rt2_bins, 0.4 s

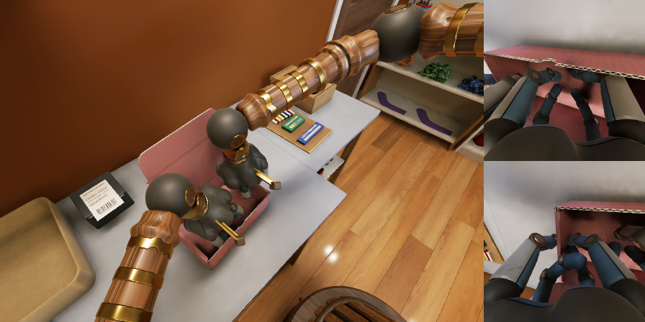R 628 -57 54, 1 -25 -97, 68 72 -17, 12, tips 0 -16 181, 14 4 179, 2 16 180, 25 0 113. L 611 59 30, 2 -39 -92, -73 63 -28, 33, tips 0 33 178, 21 0 179, 0 -20 180, -36 -1 178. Base. Camera 379 229 623, 44 -46 -77, -73 -68 -1

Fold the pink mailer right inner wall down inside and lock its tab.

0 128 128 124 128 128 128 255 128 128 128 128 128 128 128 128 128 128 128 128 128 128 128 128 128 128 199 128 128 128 128 128 128 128 128 128 128 128 128 128 128 128
